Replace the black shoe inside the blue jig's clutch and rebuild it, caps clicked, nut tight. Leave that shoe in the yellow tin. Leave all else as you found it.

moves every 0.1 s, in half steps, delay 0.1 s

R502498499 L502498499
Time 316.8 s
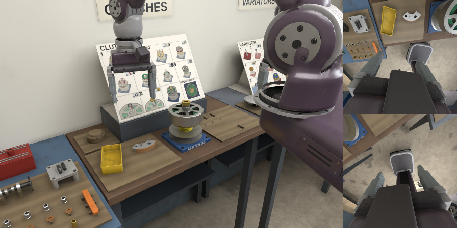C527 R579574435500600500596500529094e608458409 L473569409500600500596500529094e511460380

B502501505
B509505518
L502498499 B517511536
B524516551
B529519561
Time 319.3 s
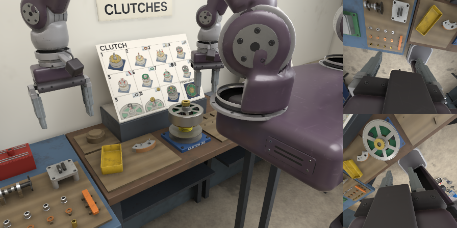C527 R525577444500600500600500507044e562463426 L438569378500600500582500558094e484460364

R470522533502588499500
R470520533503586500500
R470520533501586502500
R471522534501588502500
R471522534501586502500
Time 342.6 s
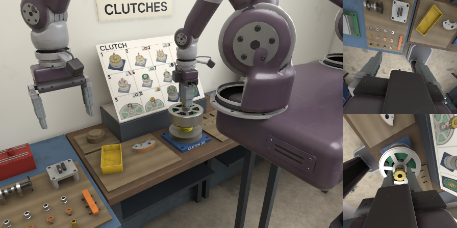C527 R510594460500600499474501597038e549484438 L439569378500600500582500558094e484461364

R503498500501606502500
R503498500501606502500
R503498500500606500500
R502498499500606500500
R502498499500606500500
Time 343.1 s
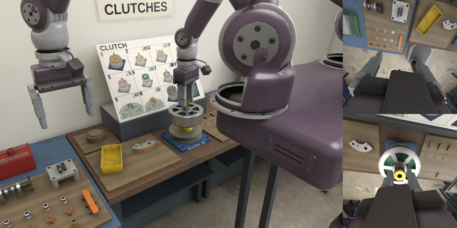C527 R510594460500600500566500575038e550484438 L439569378500600500582500558094e484461364

R503498498500606500500
R504498499500606500500
R503498500502604499500
R503498500502604499500
R502498499501604502500
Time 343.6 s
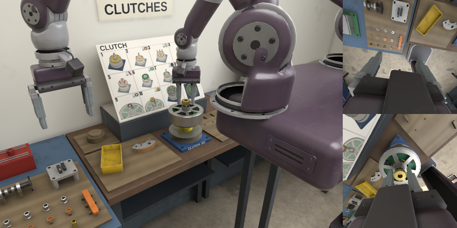C527 R510594460500600500599500486038e549484437 L439569378500600500582500558094e484461364

R503498500501606502500
R504498499500606500500
R504500499500606500500
R502500499502606499500
R502498499502598499462
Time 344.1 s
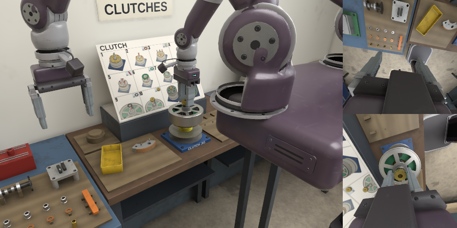C527 R510594460501600500535500406038e549485437 L439569378500600500582500558094e484461364

R502496499501562502500
R503494500501522502500
hold
hold
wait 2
R501494502500456500500
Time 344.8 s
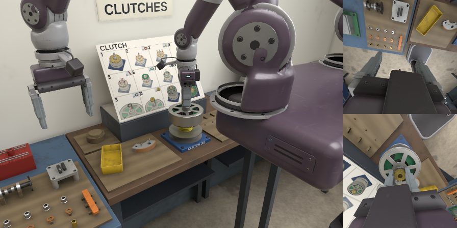C527 R510594460501600500507500400030e550484437 L438569378500600500582500558094e484461363

R501494502500412500500
R503494500498396501500
R503494500498394501500
R503494500500394500500
R503494500500394500500
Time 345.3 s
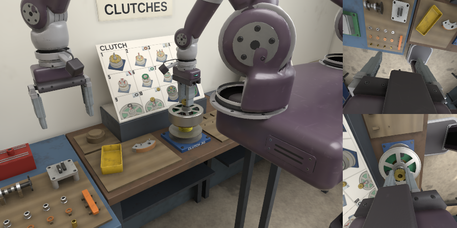C527 R510594460500600500570500429030e550484437 L438569378500600500582500558094e484461364

R503494500498394501500
R503494500498394501500
R503494500500392500500
R503494500500394500500
R503496500500396500500
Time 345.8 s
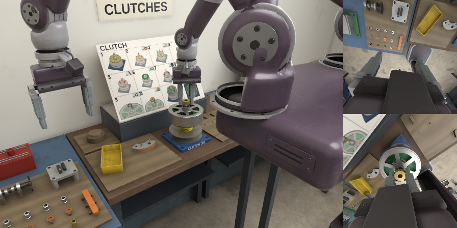C527 R510594460500600500598500519030e550484437 L438569378500600500582500558094e484461364

R503496500500394500500
R503496500500394500500
R503496500498394501500
R503496500498394501500
R504496499500394500500
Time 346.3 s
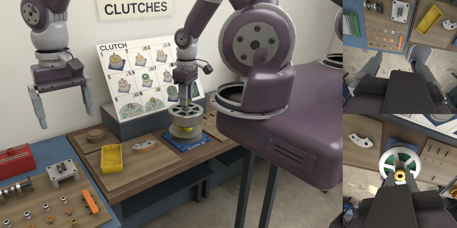C527 R510594460500600500539500592030e550484437 L438569378500600500582500558094e484461364

R504496499500394500500
R504496502500396500500
R504496502500394500500
R504496502500392500500
R503496500500392500500
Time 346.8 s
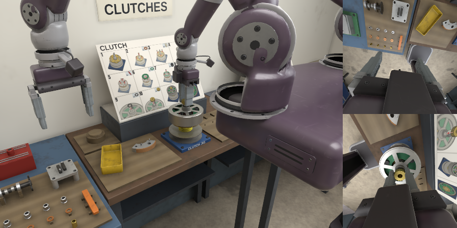C527 R510594460500600500437500578029e550484437 L439569378500600500582500558094e484461364

R503496500500394500500
R503496500498394501500
R503496500498394501500
R503498500500394500500
R503498500500394500500
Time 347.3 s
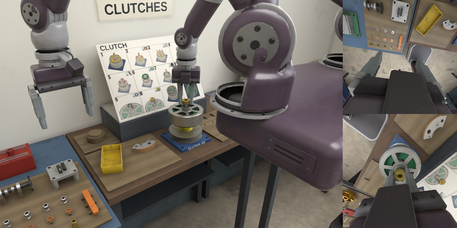C527 R510594460500600500400500501029e550484437 L438569378500600500582500558094e484461364

R503498500498394501500
R503498500498402501500
R503498500500438500500
R503498500500478500500
hold
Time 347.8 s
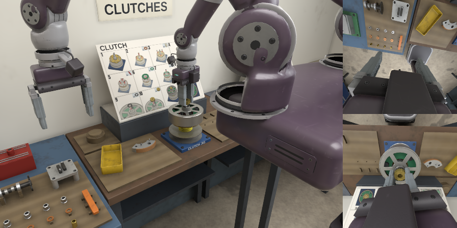C527 R510594460500600500434501425029e550484437 L439569378500600500582500558094e484461364

hold
R503498500500500500510
R503498500500500500509
hold
hold
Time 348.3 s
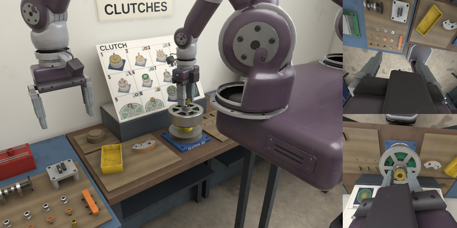C527 R510594460500600500435501424038e550484437 L439569378500600500582500558094e484461364

R504498499500508500500
R504498499500544500500
R502498499500582500500
R502498499500602500500
R502498499500606500500
